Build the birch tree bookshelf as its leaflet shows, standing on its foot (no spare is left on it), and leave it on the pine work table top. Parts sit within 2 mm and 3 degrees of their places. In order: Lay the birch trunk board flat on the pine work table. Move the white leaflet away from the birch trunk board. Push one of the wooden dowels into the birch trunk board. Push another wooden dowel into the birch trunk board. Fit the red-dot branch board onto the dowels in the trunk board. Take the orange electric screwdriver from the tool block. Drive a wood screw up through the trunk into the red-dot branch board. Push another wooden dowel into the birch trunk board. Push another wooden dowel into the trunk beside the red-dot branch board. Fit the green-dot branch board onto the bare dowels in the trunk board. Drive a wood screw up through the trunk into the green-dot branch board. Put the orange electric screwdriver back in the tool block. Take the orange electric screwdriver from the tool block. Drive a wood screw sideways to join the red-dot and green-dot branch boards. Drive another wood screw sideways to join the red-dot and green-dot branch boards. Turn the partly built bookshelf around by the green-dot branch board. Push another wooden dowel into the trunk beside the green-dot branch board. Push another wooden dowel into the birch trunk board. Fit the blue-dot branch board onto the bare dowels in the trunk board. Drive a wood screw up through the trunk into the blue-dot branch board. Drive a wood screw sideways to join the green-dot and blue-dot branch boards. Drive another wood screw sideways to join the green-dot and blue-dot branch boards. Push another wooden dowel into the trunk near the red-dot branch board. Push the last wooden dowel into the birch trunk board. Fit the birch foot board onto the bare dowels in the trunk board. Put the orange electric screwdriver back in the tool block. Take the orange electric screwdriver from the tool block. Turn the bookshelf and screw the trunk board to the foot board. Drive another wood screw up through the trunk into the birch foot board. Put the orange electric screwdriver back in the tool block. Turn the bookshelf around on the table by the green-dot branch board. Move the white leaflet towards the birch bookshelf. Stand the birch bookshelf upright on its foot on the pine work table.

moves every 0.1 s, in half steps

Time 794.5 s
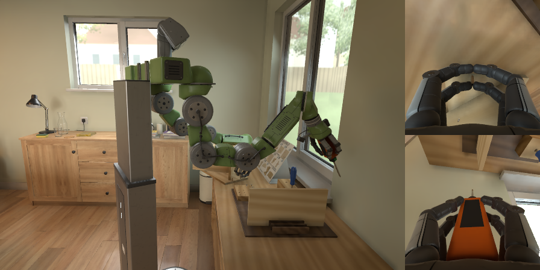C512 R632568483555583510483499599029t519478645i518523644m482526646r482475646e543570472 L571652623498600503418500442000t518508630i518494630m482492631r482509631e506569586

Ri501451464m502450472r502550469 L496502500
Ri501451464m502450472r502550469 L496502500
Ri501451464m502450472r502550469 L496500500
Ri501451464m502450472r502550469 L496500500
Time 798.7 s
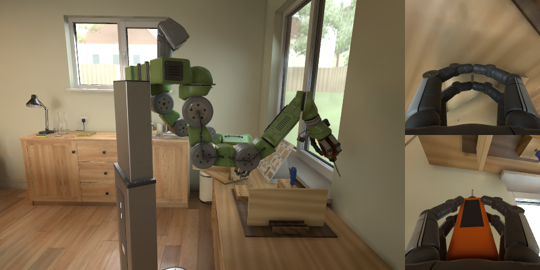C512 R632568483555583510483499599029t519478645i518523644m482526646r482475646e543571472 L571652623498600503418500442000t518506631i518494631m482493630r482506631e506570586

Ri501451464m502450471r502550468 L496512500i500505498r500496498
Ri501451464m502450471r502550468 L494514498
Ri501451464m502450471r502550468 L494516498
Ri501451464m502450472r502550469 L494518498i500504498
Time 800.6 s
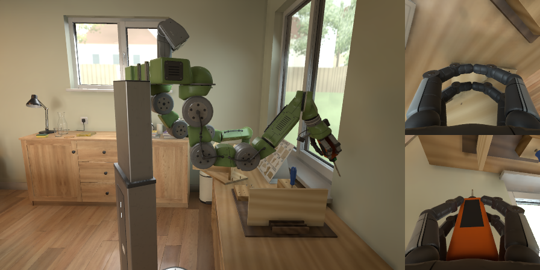C512 R632568483555583510483499599029t519478645i518523644m482526646r482475646e543571472 L572638622499600503418501442000t518507631i518494630m482493630r482506630e504567584

Ri501451464m502450471r502550468 L504390490t500499499e508460498
Ri501451464m502450471r502550468 L504386490
Ri501451464m502450471r502550468 L506386488
Ri501451464m502450471r502550468 L504392488
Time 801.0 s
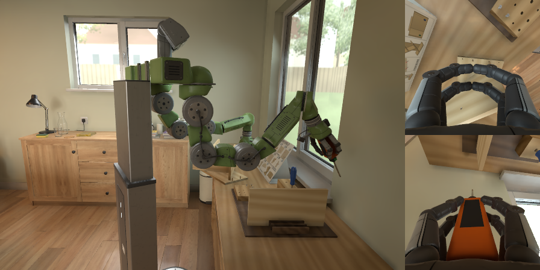C512 R633568483555583510483499599029t519478645i518523644m482526646r482475646e543570472 L573615619499600503418501442000t518507630i518494630m482493630r482506630e505558583

Ri501451464m502450471r502550468 L504400490
Ri501451464m502450471r502550468 L502424494
Ri501451464m502450471r502550468 L500450496
Ri501451464m502450471r502550468 L498476498
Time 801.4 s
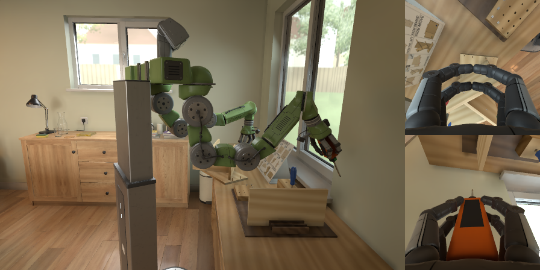C512 R632568483555583510483499599029t519478645i518523644m482526646r482475646e543571472 L574599618498600503418500442000t518507630i518494630m482493630r482506630e506548583

Ri501451464m502450471r502550468
Ri501451464m502450471r502550468 Lm500502499
Ri501451464m502450471r502550468
Ri501451464m502450471r502550468 Li500502499
Ri501451464m502450471r502550468 Lt500507506i500496504m500495506r500506506
Ri501451464m502450471r502550468 Lt500525516i500473518m500473517r500527517
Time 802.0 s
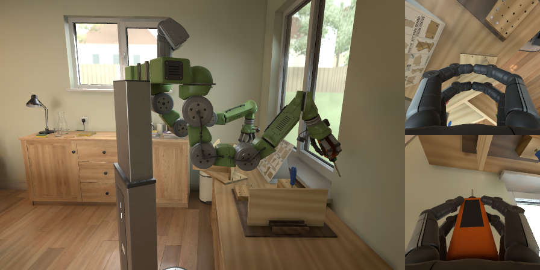C512 R632568483555583510483499599029t519478645i518523644m482526646r482475646e543571472 L575598618498600503418500442000t518508631i518494631m482492631r482507631e507547583

Ri501451464m502450471r502550468 Lt500548519i500452520m500454519r500546519
Ri501451464m502450471r502550468 Lt500555511i500438511m500443511r500557511
Ri501451464m502450471r502550468 Lt500543501i500456501r500542501
Ri501451464m502450471r502550468 Li500475496m500477497
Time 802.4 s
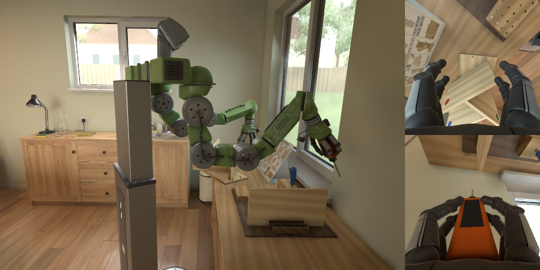C512 R632568483555583510483499599029t519478645i518523644m482526646r482475646e543571472 L575598618498600503418500442114t518565649i518435650m482437650r482562650e507547583

Ri501451464m502450471r502550468 Lt500510498i500490497m500488497r500513497
Ri501451464m502450471r502550468
Ri501451464m502450471r502550468 Lt500501499i500498499m500496498r500504499
Ri501451464m502450471r502550468 B498497500
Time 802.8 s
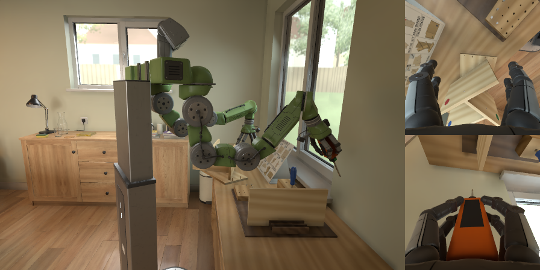C512 R632568483555583510483499599029t519478645i518523644m482526646r482475646e543571472 L575598618498600503418500442126t518575647i518426647m482426647r482575647e507547583

Ri502451464m502450471r502550468 B492487500
Ri502451464m502450471r502550468 B485473500
Ri502451464m502450471r502550468 B478461500
Ri502451464m502450471r502550468 B473453500
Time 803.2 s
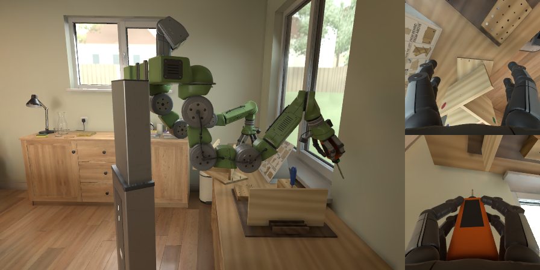C512 R632568474555583509483500599029t519478645i518523644m482526646r482475646e543571461 L574598608498600502418500442126t518574646i518426647m482426646r482574647e506547572

Ri502451464m502450471r502550468 B472451499
Ri502451464m502450471r502550468 B474454500
Ri502451464m502450471r502550468 B478462500
Ri502451464m502450471r502550468 B485474500
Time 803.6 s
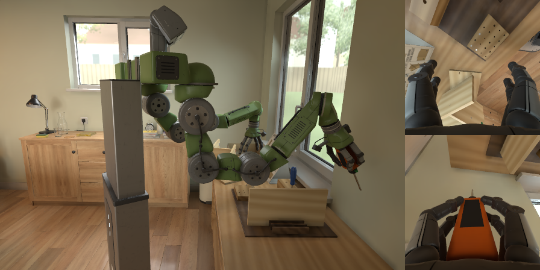C512 R632569448555583510484499599029t519478645i518523644m482526646r482475646e543570439 L575597583498600504418500442126t518574646i518426647m482426646r482574647e507547550

Ri502451464m502450471r502550468 B493488500
Ri502451464m502450471r502550468 L496502510
Ri502451464m502450471r502550468
Ri502451464m502450471r502550468
